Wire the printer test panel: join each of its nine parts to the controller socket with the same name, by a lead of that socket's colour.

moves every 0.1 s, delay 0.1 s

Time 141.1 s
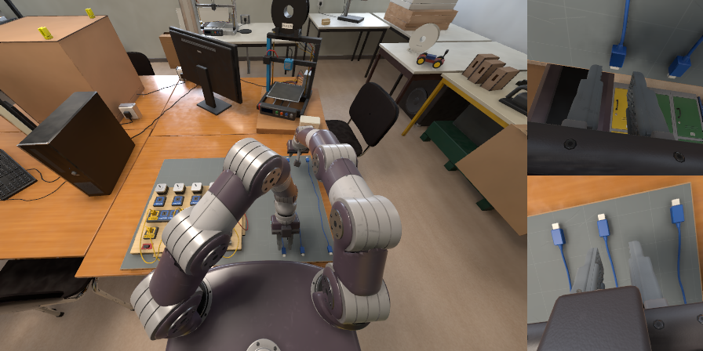C552 R542662413499589545600500502029e546581324 L522675302501589454600500502027e499563305

L499500499498500500500
L499501499496500500500
L499504499492499499500
L499506499489500499500
L499507499486500499500
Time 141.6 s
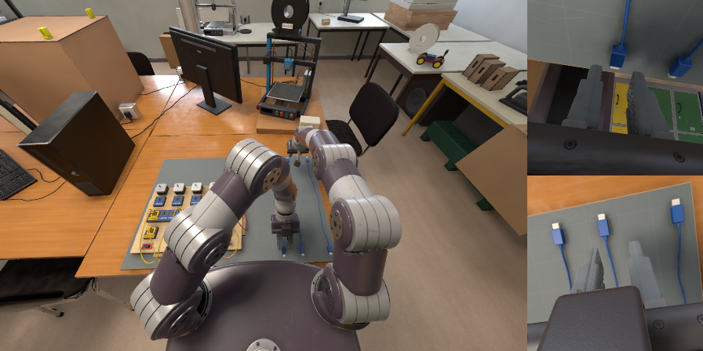C552 R542662413499589545600500502029e546581324 L522677302502585447600500503027e499568309

L500507499485500499500
L500508499485500500500
L499508499487500500500
L499507499490499499500
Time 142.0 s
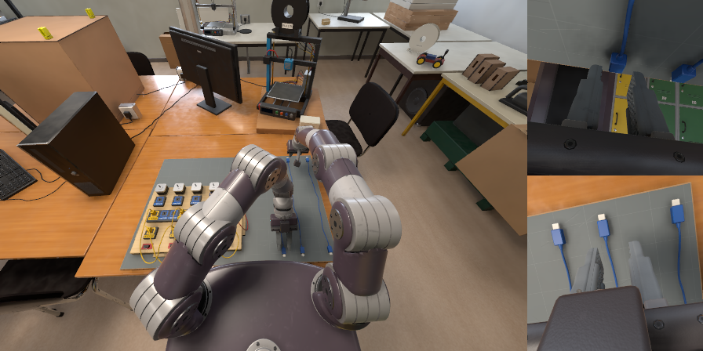C552 R542662413499589545600500502029e546581324 L522680302501572430600500502027e500580316

L499505499493499499500
L499504499496500500500
L500502500498500500500
L500501500
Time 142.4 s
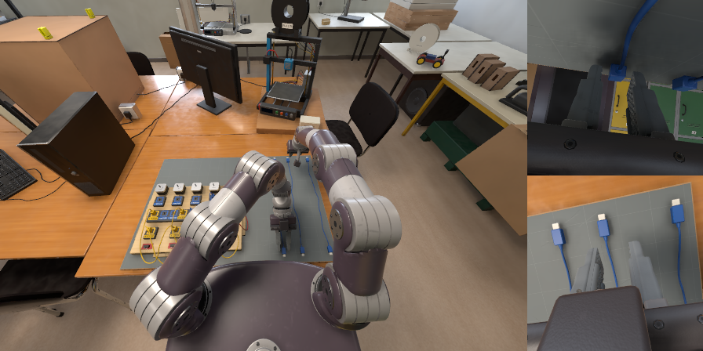C552 R542662413499589545600500502029e546581324 L522682302502565424600500503027e500585319

hold
hold
L499499499500500500472
hold
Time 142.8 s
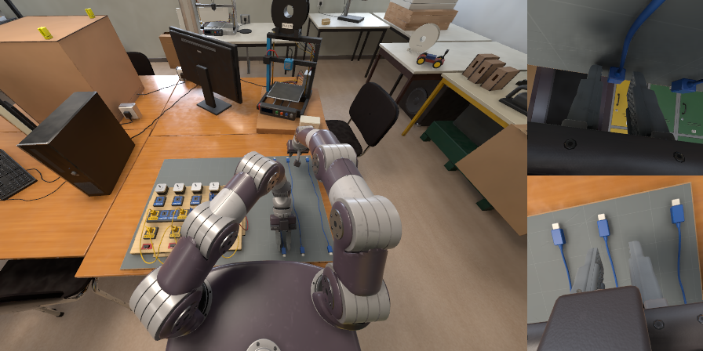C552 R542662413499589545600500502029e546581324 L522682302502564424600500503016e500585319

hold
hold
R498499500 L499496500501500499500
R494501501 L499492502502500498500
R487503502499499500500 L498486506505501496500
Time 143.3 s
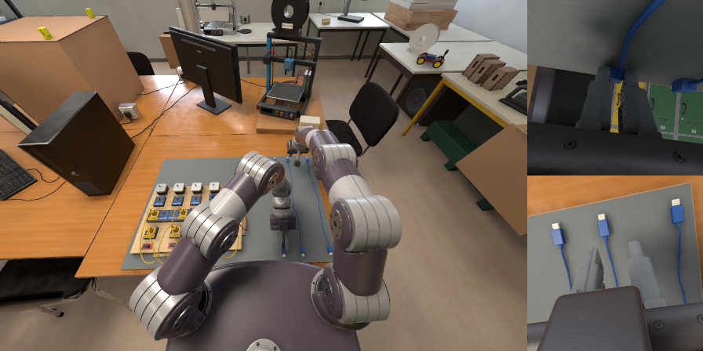C552 R542662413499589545600500502029e545582324 L522681302503565424600499503013e499583318

R480505505498499500500 L495480510508502494500
R474507508498500500500 L491477513510503492500
R469510509498500500500 L487478514512505490500
R467511510498500500500 L483482515512506488500
